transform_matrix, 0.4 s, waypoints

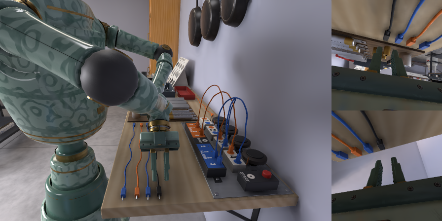R 413 -230 876, 14 -70 -70, 99 17 3, 21. L 314 191 873, -14 70 -70, -98 -22 -2, 21. Base. Camera 462 -630 1214, -9 93 -34, 99 11 3
right matrix: -0.099 0.985 0.139 0.413 0.695 0.168 -0.699 -0.230 -0.712 0.027 -0.702 0.876; gripper: 0.021
left matrix: 0.161 -0.976 -0.144 0.314 -0.679 -0.215 0.702 0.191 -0.716 -0.015 -0.698 0.873; gripper: 0.021
base: 0.000 0.000 0.000

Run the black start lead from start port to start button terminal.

right matrix: -0.137 0.978 0.155 0.409 0.611 0.206 -0.764 -0.229 -0.780 -0.010 -0.626 0.857
left matrix: 0.131 -0.979 -0.156 0.319 -0.611 -0.203 0.765 0.199 -0.781 -0.005 -0.625 0.854
